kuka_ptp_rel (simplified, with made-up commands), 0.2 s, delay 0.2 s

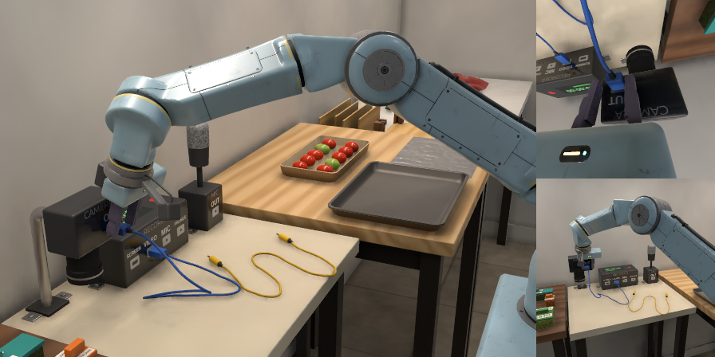R joints -25 50 8 56 -37 68 19, 700 321 149, 33 1 -94, -1 100 0, 34. Torso joints 503. Base. Camera 103 1030 554, 41 -85 -34, -90 -43 -1

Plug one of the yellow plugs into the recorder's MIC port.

PTP_REL {A1 1.50, A2 -2.94, A3 -1.03, A4 4.92, A5 0.81, A6 -2.02, A7 3.07}
GRIP(30.9)
